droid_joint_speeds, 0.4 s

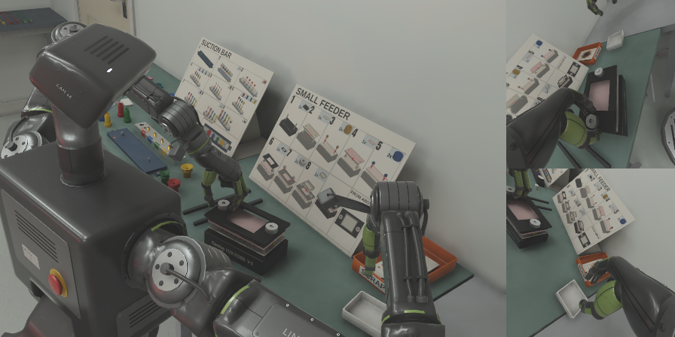R joints 137 91 -118 126 93 -69 12, 381 -328 966, 1 0 -100, 91 43 1, 40, tips 15 19 124, 24 74 125, 6 74 125, -10 40 66, -21 40 59. L joints 124 39 -122 129 79 -37 44, 380 50 908, 0 1 -100, -61 79 1, 33, tips 15 -23 125, 24 -71 125, 6 -71 125, -10 -40 66, -21 -39 59. Torso joints 320. Base. Camera -315 -624 1563, 66 56 -50, 67 -74 5

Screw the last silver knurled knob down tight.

[0.00, 0.00, 0.00, 0.00, 0.00, 0.00, 0.00, 0.58, 0.000, 0.000, 0.000, 0.000, 0.000, 0.000, 0.000, 0.000, 0.000, 0.000, 0.000, 0.000, 0.000, 0.000, 0.000, -0.18, -0.40, 0.37, 0.17, -0.48, -1.30, 2.16, 0.65, 0.000, 0.000, 0.000, 0.000, 0.000, 0.000, 0.000, 0.000, 0.000, 0.000, 0.000, 0.000, 0.000, 0.000, 0.000, 0.000, 0.000, 0.000, 0.000]
